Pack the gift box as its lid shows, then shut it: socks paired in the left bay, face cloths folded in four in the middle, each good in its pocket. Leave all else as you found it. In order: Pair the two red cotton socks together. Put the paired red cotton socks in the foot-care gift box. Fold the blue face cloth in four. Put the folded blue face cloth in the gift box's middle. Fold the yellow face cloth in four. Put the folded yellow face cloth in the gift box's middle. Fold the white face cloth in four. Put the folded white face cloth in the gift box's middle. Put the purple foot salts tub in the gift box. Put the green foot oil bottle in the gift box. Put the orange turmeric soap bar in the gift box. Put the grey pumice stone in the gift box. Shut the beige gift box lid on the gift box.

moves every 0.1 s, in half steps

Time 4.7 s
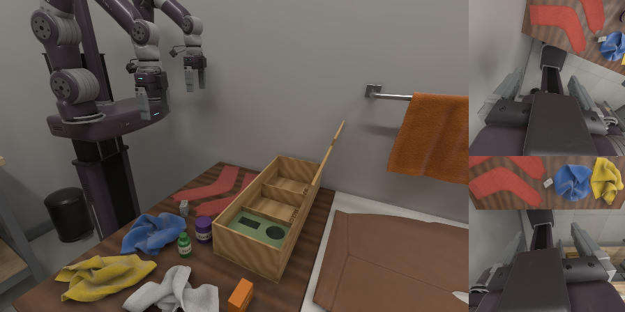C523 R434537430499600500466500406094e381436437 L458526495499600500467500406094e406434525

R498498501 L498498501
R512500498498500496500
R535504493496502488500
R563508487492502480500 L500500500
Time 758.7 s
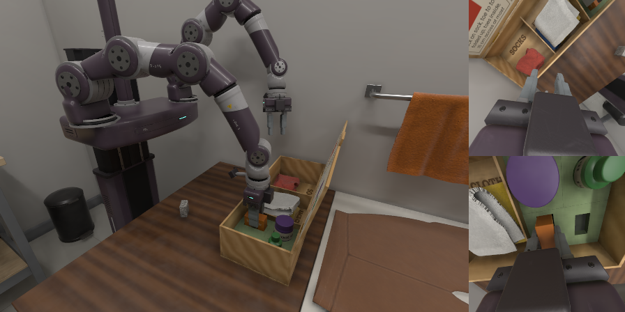C523 R513610389500600500453500412030e473496395 L537561451502598479400500491037e494449475

R497498499
hold
hold
hold
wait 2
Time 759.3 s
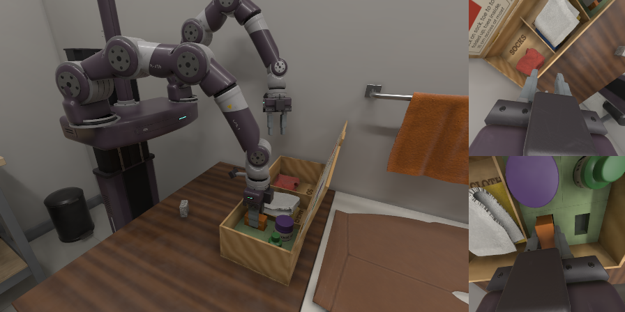C523 R513610389500600500453500412030e473497395 L537561451502598479400500491037e494449475

R498498501500500500508
hold
hold
hold
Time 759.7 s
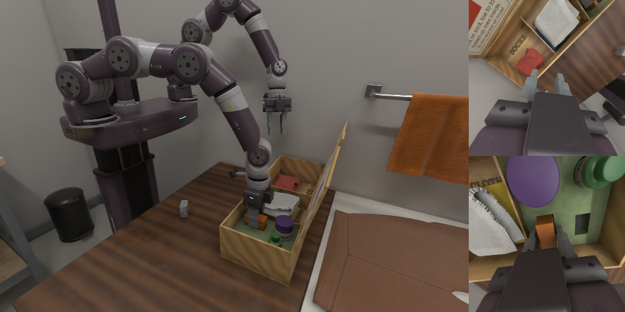C523 R513610389500600500453500412038e473497396 L537561451502598479400500491037e494449475

R497480499
R496462500499502498500
R496452500
R496452500
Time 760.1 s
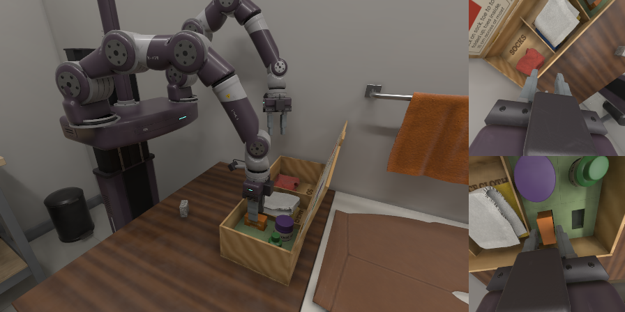C523 R513603389501600500452500412038e472491396 L537561451502598479400500491037e494449475

R495454498
R495456498500502500500
R491458500500506500500
R486458503500508500500
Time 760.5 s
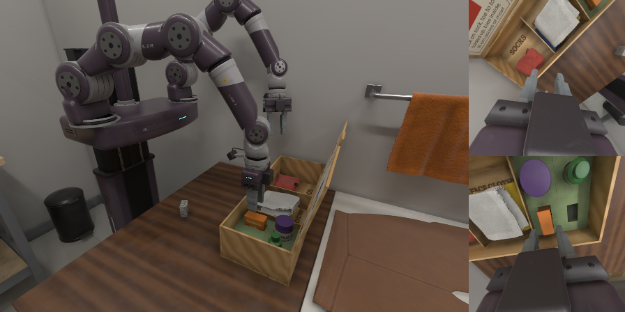C523 R512594389501600499450500413038e470483396 L537561451502598479400500491037e494449475

R470460511501512502500
R457462518501518502500
R449474522500522500500
R442486523500526500500
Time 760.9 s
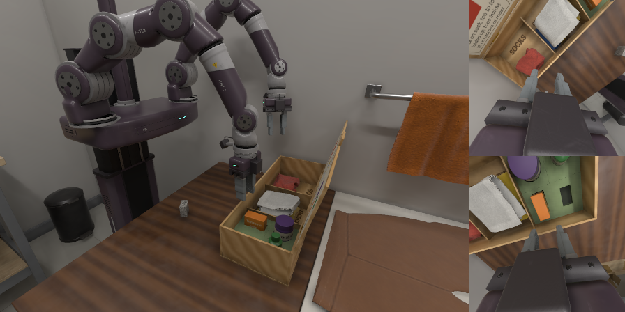C523 R503588393501600499439500421038e465473398 L537561451502598479400500491037e494449475

R437496526502528499500
R430500530503530501500
R423504534501534502500
R420508537501536502500
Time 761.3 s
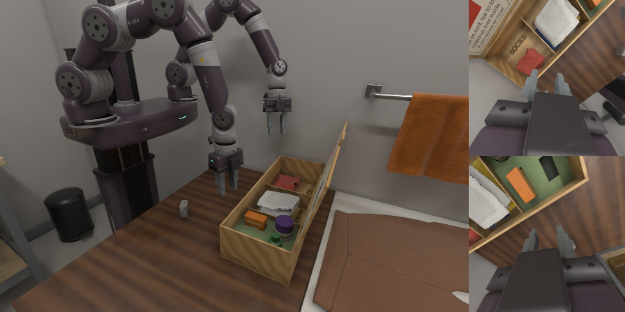C523 R489588399501600500422500437038e461467401 L537561451502598479400500491037e494449475

R417510539500538500500
R418510536500538500500
R423512534503534501500
R429514533503532501503
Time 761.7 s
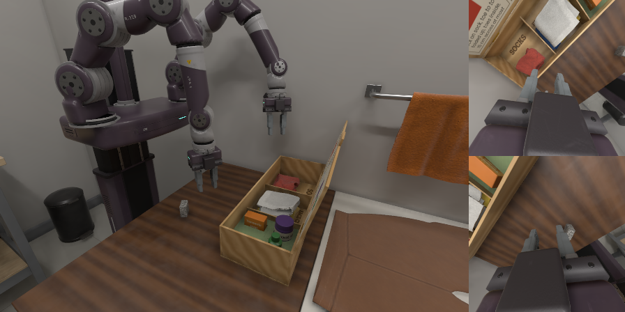C523 R474590406501600500410501457038e458465406 L537561451502598479400500491037e494449475

R438516528500530500500
R446516526500526500500e501512524
R451520523501524502500e505516522
R457524522501522502500
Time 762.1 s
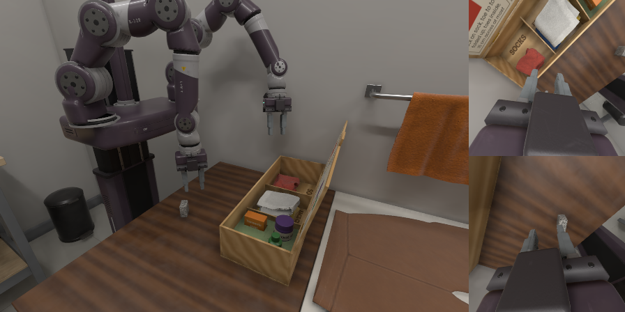C523 R462595412500600500402500478041e458468411 L537561451502598479400500491037e494449475

R460528519500518500500
R464532517500518500500
R465534516502516499500
R471536513502514499500
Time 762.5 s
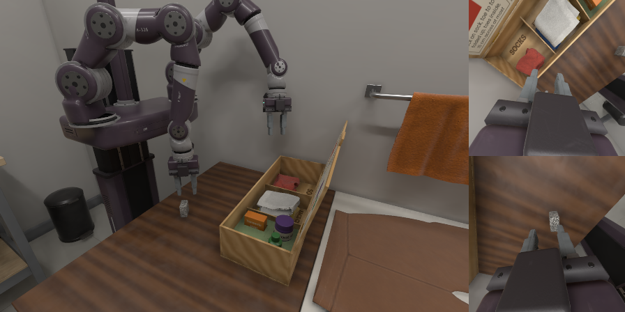C523 R455602416500600500400500490041e461475416 L537561451502598479400500491037e494449475

R474536511502512499500
R479532511500510500500
R486520507500506500500
hold
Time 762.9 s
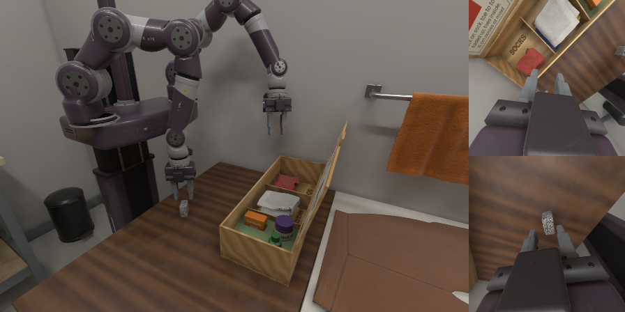C523 R451608417500600500400500496041e462482419 L537561451502598479400500491037e494449475

hold
hold
R494510501502502499500
R490524503502504499497
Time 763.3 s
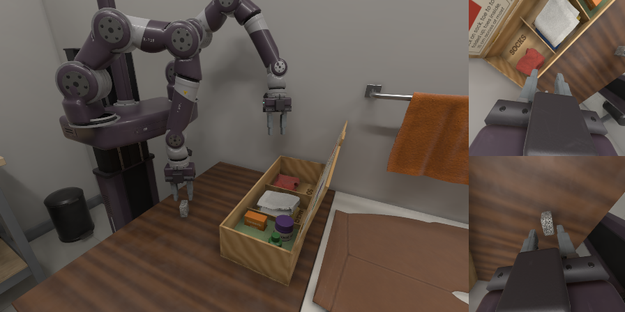C523 R451609418500600500400500497039e463483419 L537561451502598479400500491037e494449475

R489532501
R493536499500502500496
R496536500
R498532501
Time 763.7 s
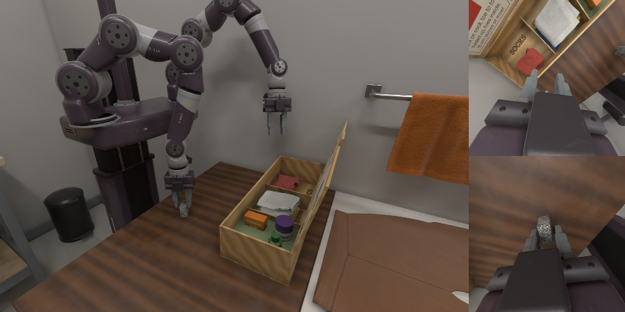C523 R450617418500600500400500499034e464491420 L537561451502598479400500491037e494449475

R498518501
hold
hold
hold
R497498499500500500496
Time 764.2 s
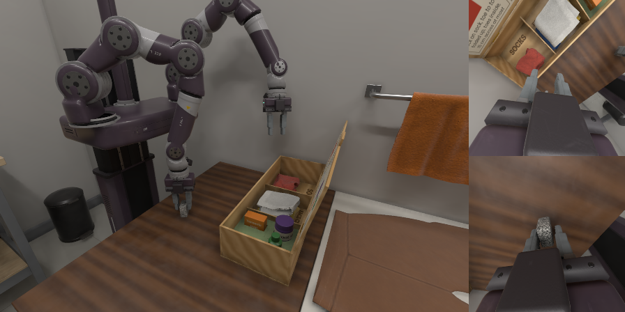C523 R450619418500600500400500499034e465494420 L537561451502598479400500491037e494449475

hold
R497498499500500500496
hold
R497500499500500500496
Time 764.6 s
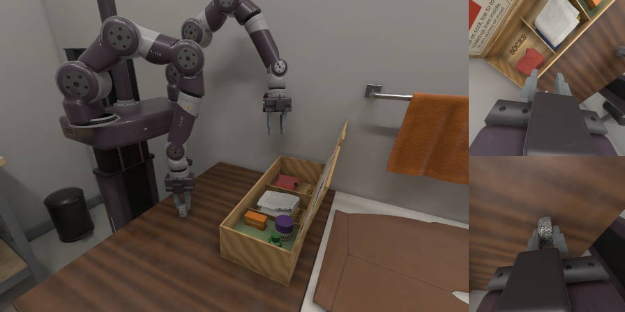C523 R450619418500600500400500499025e465494420 L537561451502598479400500491037e494449475

hold
R497500499500500500496
hold
R497500499499500498496
R497500499499500498505
hold
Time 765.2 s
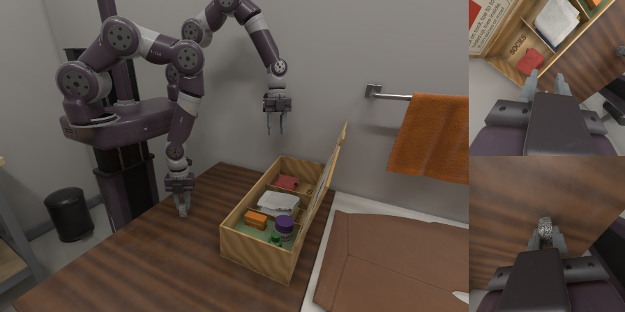C523 R450619418501600500400501499025e465494420 L537561451502598479400500491037e494449475

hold
R499482498500498500500
R499466498
R502456499500498500500
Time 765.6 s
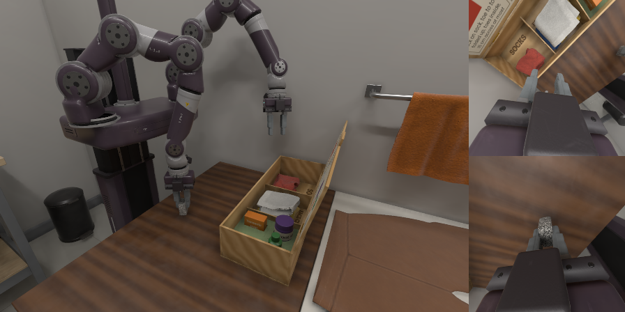C523 R450615418501600500400501498024e464490420 L537561451502598479400500491037e494449475

R501454497501496502500
R503454496501492502500
R505456493500492500500
R507456492500490500500
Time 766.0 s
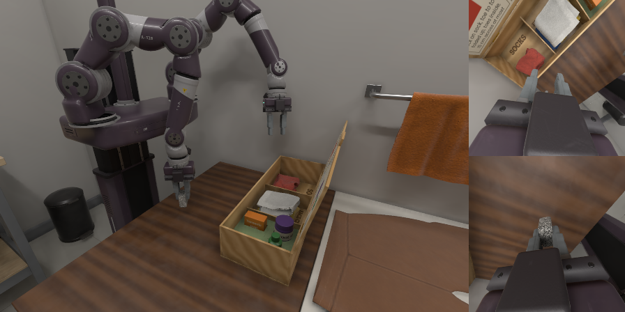C523 R451606417500600501400500493024e462480418 L537561451502598479400500491037e494449475

R509456491500488500500
R513454486498486501500
R521454480498484501500
R533454469500478500500
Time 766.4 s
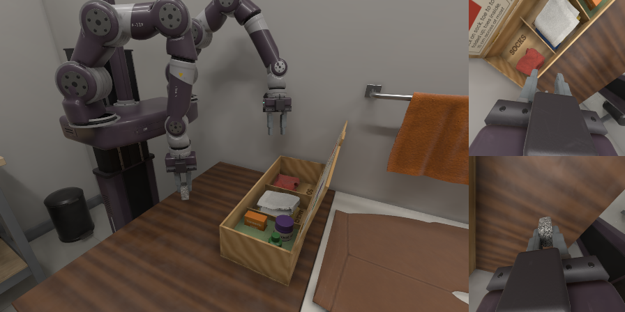C523 R454596414500600500401500483024e458470414 L537561451502598479400500491037e494449475

R540456461500472500500
R548458454498470501500
R554464452498468501500
R558472451500468500500e489486463
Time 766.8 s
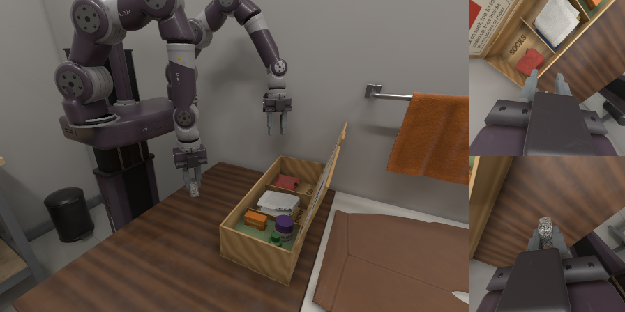C523 R464588405499600500407499462024e455462405 L537561451502598479400500491037e494449475

R560482451502470499500
R561488448499468498500
R562492445499468498500
R565496443499468498500
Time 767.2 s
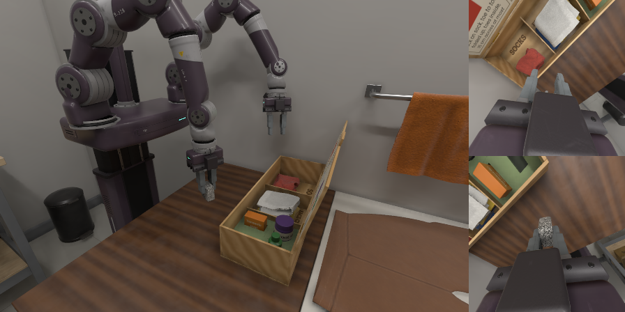C523 R477585394499600501418500442024e455462398 L536561451502598479400500491037e493450475

R568498444499468498500
R565498448497470499500
R562498450497472499500
R555504455499472498500
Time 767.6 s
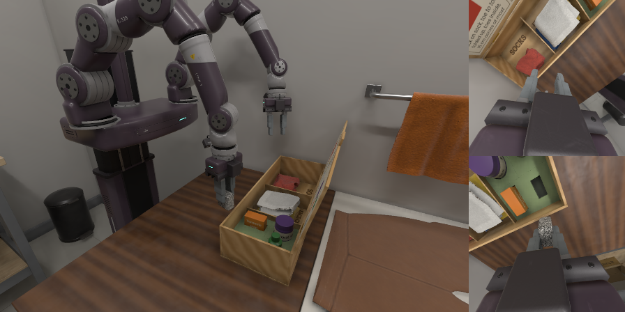C523 R492585383499600500433500426024e459467392 L537561451502598479400500491037e493450475

R551512460499474498500
R548524463499476498500
R543532466499480498500
R531538477499484498500
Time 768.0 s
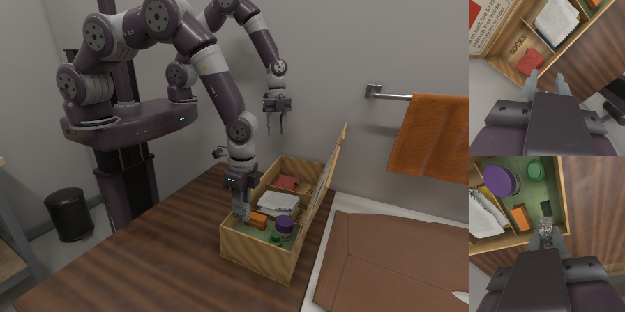C523 R502590375499600501447500415024e464476387 L537561451502598479400500491037e493450475

R518538486499490498500
R506540495499494498500
R501540497499496498500
R500540500500496500500
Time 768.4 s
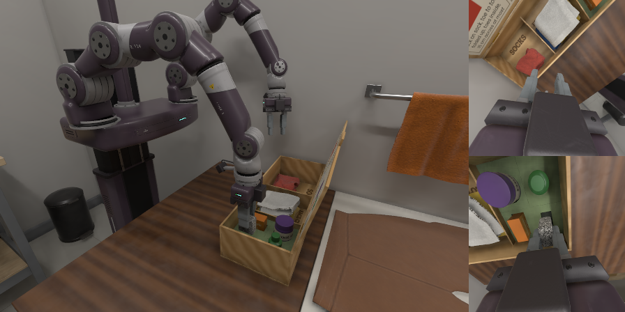C523 R505598373500600500452500412024e467484385 L537561451502598479400500491037e493450475

R500536500
R500522500
hold
hold
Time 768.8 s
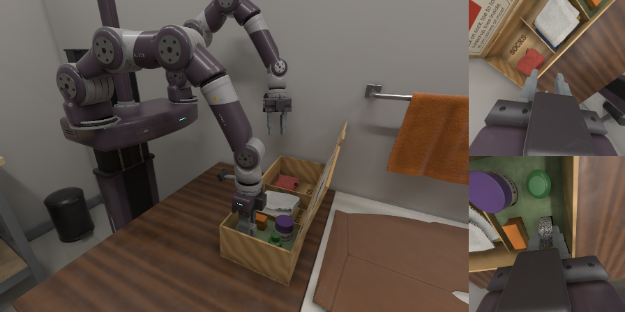C523 R506604373499600500453500412024e468489385 L537561451502598479400500491037e493450475

hold
R496500500499500498500
R492500502
R490502503499500498500
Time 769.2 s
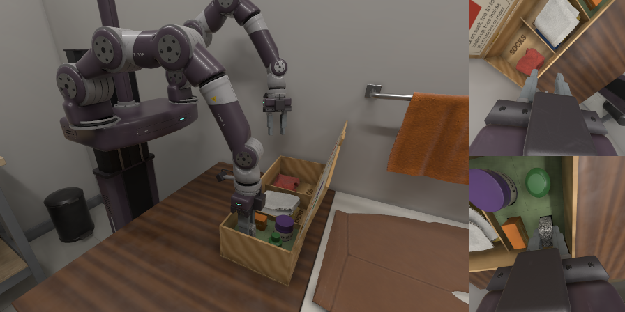C523 R505604373500600500453500412024e468489385 L537561451502598479400500491037e493450475

R490504503
R492508502
R496510500
R498510501
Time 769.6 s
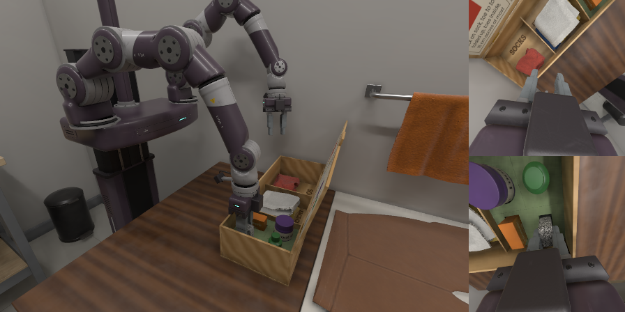C523 R504605373500600500453500412024e468490385 L537561451502598479400500491037e493450475

R498510501
R498510501
R497510499
R497508499
